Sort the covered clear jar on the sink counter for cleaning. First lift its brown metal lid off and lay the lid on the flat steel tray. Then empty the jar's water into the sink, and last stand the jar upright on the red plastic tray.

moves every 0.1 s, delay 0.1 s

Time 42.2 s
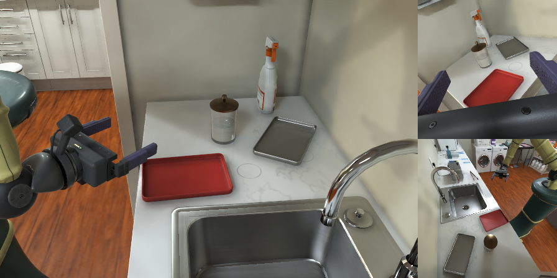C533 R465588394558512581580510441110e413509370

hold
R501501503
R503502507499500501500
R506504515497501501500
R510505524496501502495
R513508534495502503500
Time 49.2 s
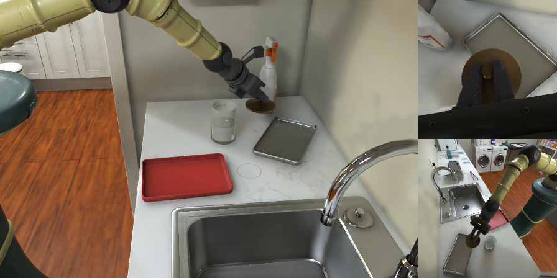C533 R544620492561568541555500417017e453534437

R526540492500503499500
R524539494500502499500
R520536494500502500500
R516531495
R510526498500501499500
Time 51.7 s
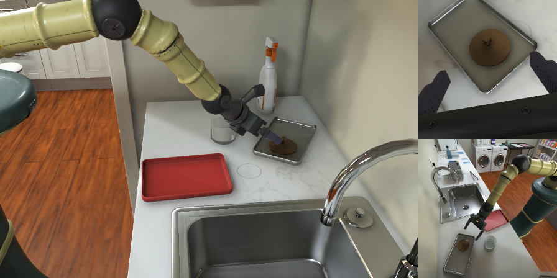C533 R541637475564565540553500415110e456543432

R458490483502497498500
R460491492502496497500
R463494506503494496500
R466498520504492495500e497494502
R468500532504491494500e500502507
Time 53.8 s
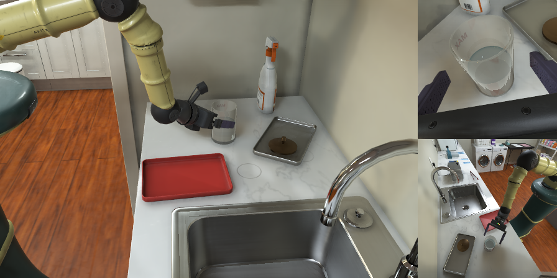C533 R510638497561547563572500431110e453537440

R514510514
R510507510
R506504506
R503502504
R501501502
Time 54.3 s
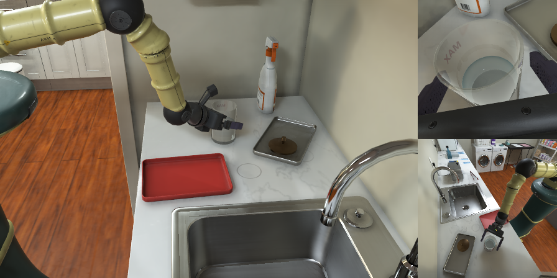C533 R516643503561547563572500431110e455544445

hold
hold
R500500500500500500460
R500499500500500500460
R498499501500500500460
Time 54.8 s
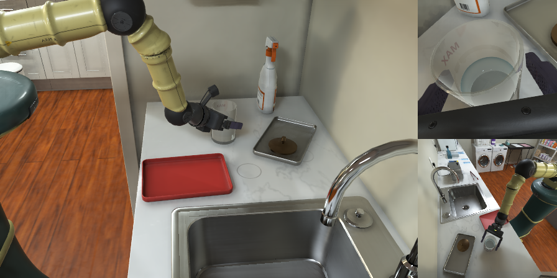C533 R517643503561547563572500430100e455545445

R499499500500500500460
R501499499501500500490
R502499498500500500490
R501498498500500500490
R500495498
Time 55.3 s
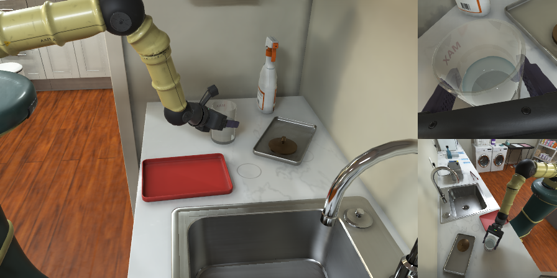C533 R517643503561547563572500431077e455545445

R498489497
R497482495
R496477495
R497476495
R498480495
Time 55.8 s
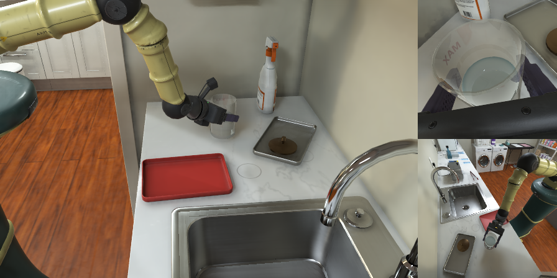C533 R516636501561547564572500431077e454539443

R498487496
R499492497
hold
hold
R499499500
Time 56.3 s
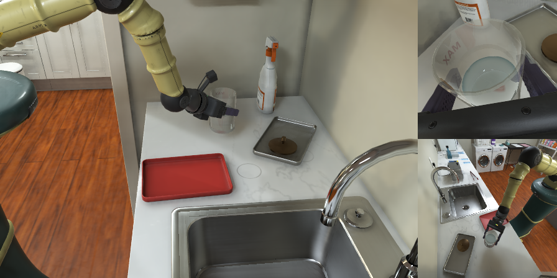C533 R515631499561547564572500431077e452533441

hold
hold
hold
hold
R499498499
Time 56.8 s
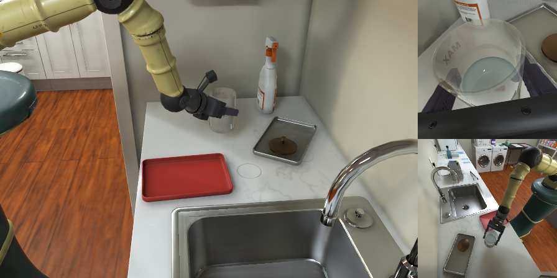C533 R515631500561547564572500431077e452533441

hold
hold
hold
R500499495501501500500
R502499488501503501500
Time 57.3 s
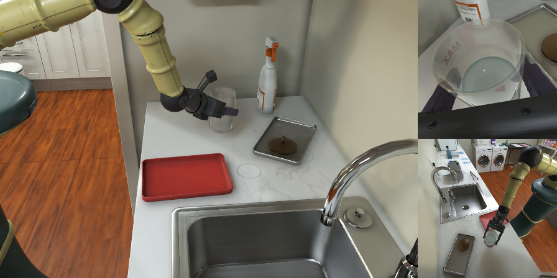C533 R515631499561547564572500431077e452533441

R504499478502505502500
R505498470504507503500
R507499460506509504500
R508499453507511505500
R508499450507512505500
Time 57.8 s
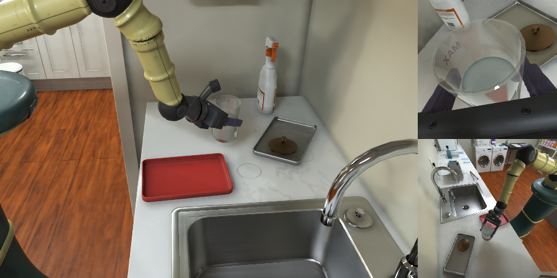C533 R518631483566546559562510422077e452532432

R508498450507512505500
R509498451507512505500
R509499451507512504500
R509499451508512503500
R509499450508512503500
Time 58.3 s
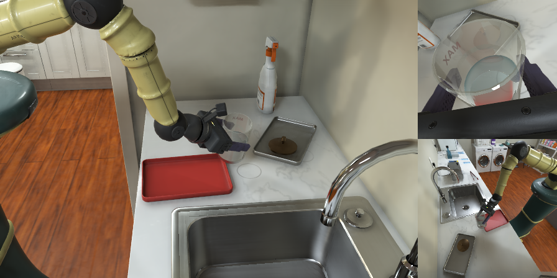C533 R523631455575545549541526413077e451532414

R509499449508512503500
R509499449508512503500
R508499450509512502500
R508498449509512502500
R508498451509512502500
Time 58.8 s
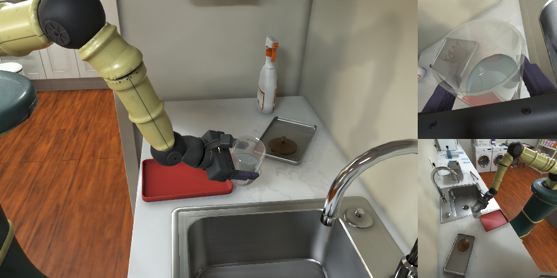C533 R528631431581543539521540411077e447536397

R508498454509511501500
R506499462511509501500
R504499471514506501500
R503498481516504500500
R501498489517502500500
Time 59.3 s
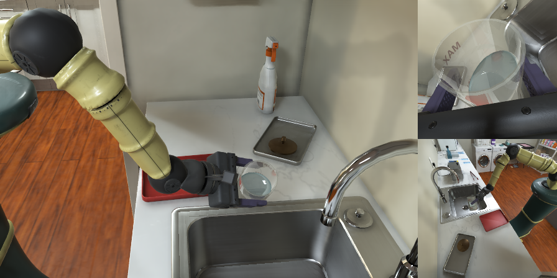C533 R532631407587537533504561421077e441541382

R501497495518501500500
R500497497519500501500
R500497497519500501500
R500497496518500500500
R500496496518500500500
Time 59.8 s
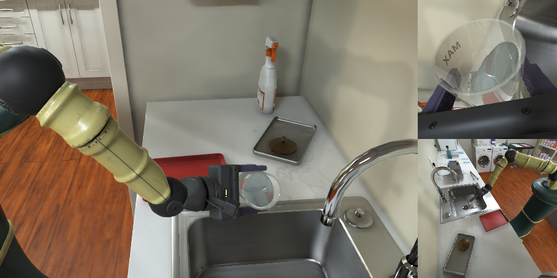C533 R533630404587525543502584446077e436551371

R500495495518500501500
R500495494518500501500
R499495495518500500500
R500495495517500500500
R500494494517500500500
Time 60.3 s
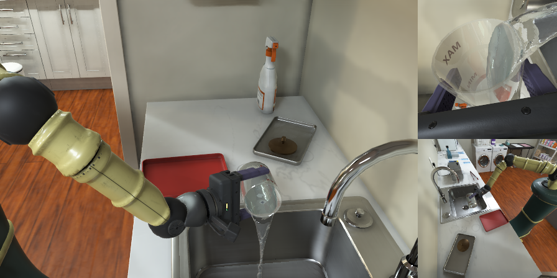C533 R533628401586510549501597478077e433561366

R500495494518500501500
R500496493518501501500
R500495493518501500500
R499495493519500500500
R500496492519500501500
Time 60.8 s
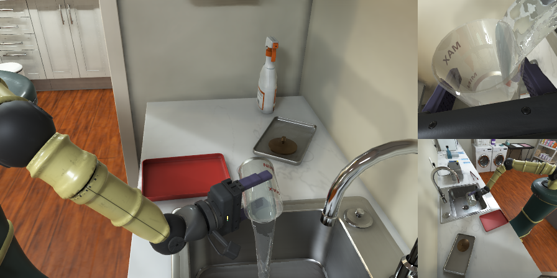C533 R533626398587494550500599512077e430570364

R501498491518500501500
R500498492516500500500
R499497493513500500500
R500498496509500500500
R500499498506500500500
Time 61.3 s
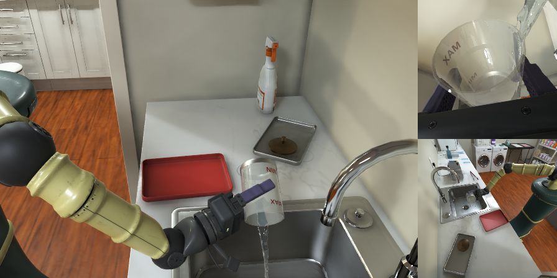C533 R533625394586481546499592540077e429578364

hold
hold
hold
hold
hold
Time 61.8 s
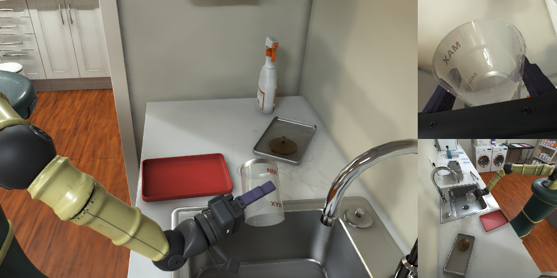C533 R533625393587479546499590544077e429580364

hold
hold
hold
hold
hold
